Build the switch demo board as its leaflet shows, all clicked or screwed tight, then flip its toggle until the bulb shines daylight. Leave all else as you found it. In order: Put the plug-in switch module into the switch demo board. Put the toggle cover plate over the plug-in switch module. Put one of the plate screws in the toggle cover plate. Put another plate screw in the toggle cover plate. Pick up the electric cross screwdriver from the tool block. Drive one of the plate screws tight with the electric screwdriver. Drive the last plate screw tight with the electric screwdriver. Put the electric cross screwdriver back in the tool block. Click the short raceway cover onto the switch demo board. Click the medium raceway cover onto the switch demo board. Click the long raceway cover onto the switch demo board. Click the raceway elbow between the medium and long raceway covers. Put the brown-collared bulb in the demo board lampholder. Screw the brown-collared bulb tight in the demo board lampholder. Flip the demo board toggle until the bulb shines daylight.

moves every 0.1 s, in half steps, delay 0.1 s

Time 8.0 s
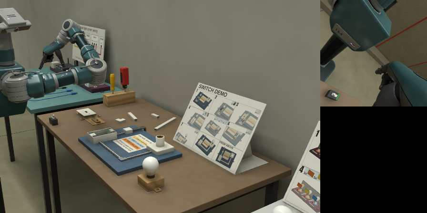C518 R365595724488597521411499454072t515488623i516605624m506544574r490540567l478539560e429591671

R501492486498484498500
R501496490498490498500
R498498496500494498500
hold
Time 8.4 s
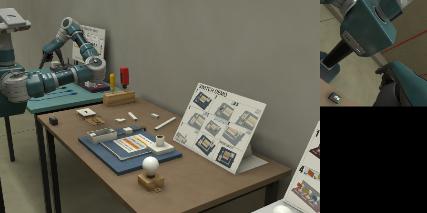C518 R365594721487597519417500445072t515488623i516605624m506544574r490540567l478539560e428589672

R498500500
hold
R498500500
hold
hold
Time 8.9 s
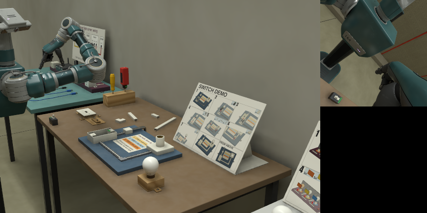C518 R365594721487597519417500444072t515488623i516605624m506544574r490540567l478539560e428589672

R494500500
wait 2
R496500502
R496510502t500506501i499495501e502498496
R494522502t500511501i499489501e507496488
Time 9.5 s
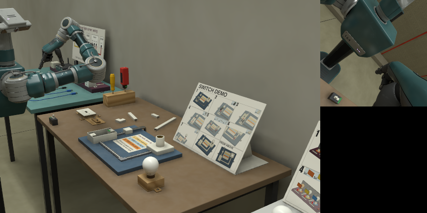C518 R365594721487597519417500444072t515488623i516605624m506544574r490540567l478539560e428589672

R492540504t500512501i500489501e509504486
R492554506t500513500i500488500e509516488
R492564506t500513500i500487500
R492568506t500513500i500487500
